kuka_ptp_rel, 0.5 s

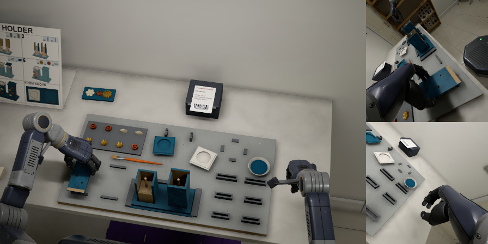R joints 73 96 -87 82 96 -57 -1, 551 -398 151, 0 0 -100, 98 18 0, 13, tips 15 33 125, 24 60 125, 6 61 125, -10 40 66, -21 39 59. L joints 41 67 -50 55 85 -103 -81, 548 270 64, 0 0 -100, 0 100 0, 54, tips 15 -10 125, 24 -79 125, 7 -79 125, -10 -40 59, -20 -38 55. Torso joints 487. Base. Camera -309 -246 1621, 57 12 -81, 18 -98 -2

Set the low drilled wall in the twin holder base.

R: PTP_REL {A1 -0.02, A2 0.08, A3 0.08, A4 -0.06, A5 0.09, A6 -0.10, A7 -0.04}
L: PTP_REL {A1 -1.29, A2 -0.66, A3 3.91, A4 0.13, A5 -2.93, A6 -2.12, A7 0.33}
L: GRIP(38.8)
SET_torso({t1 -0.9})
